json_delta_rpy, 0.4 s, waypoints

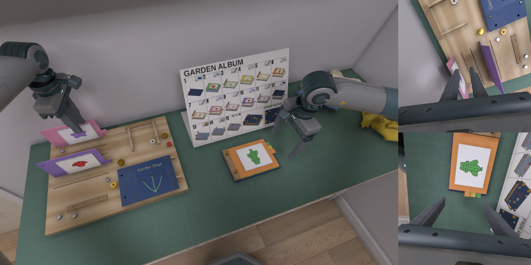R 511 -281 883, 0 0 -100, 100 0 0, 104. L 743 378 961, 2 -1 -100, -97 24 -2, 27. Base. Camera 223 143 1522, 54 -19 -82, -32 -95 1

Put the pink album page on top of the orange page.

{"right": {"position": {"x": 0.1, "y": 0.1, "z": -0.3}, "rotation": {"roll": 0.1, "pitch": 0.0, "yaw": 0.0}}, "left": {"position": {"x": 40.0, "y": 79.3, "z": 2.2}, "rotation": {"roll": 0.1, "pitch": -1.3, "yaw": 13.9}}}
